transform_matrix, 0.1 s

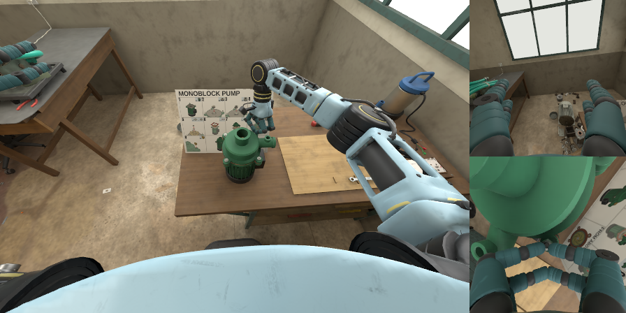R 529 -131 195, -30 2 -95, 85 47 -26, 3, tips 19 -11 110, 19 8 107, -19 4 106, -19 -5 107. L 477 426 527, 100 4 -7, 3 -99 -14, 112, tips 19 66 131, 19 -66 131, -19 -66 131, -19 66 131. Base. Camera 123 -4 675, 53 -4 -85, -8 -100 0
right matrix: -0.440 0.846 -0.300 0.529 0.885 0.466 0.017 -0.131 0.154 -0.258 -0.954 0.195; gripper: 0.003; thumb: 0.019 -0.011 0.110; index: 0.019 0.008 0.107; middle: -0.019 0.004 0.106; ring: -0.019 -0.005 0.107
left matrix: 0.077 0.030 0.997 0.477 -0.137 -0.990 0.041 0.426 0.988 -0.139 -0.072 0.527; gripper: 0.112; thumb: 0.019 0.066 0.131; index: 0.019 -0.066 0.131; middle: -0.019 -0.066 0.131; ring: -0.019 0.066 0.131
base: 0.000 0.000 0.000

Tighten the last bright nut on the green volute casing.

right matrix: -0.262 0.917 -0.302 0.525 0.960 0.279 0.016 -0.133 0.099 -0.286 -0.953 0.196; gripper: 0.000; thumb: 0.019 -0.012 0.110; index: 0.019 0.009 0.108; middle: -0.019 0.005 0.106; ring: -0.019 -0.006 0.107
left matrix: 0.077 0.031 0.997 0.477 -0.136 -0.990 0.041 0.426 0.988 -0.139 -0.072 0.527
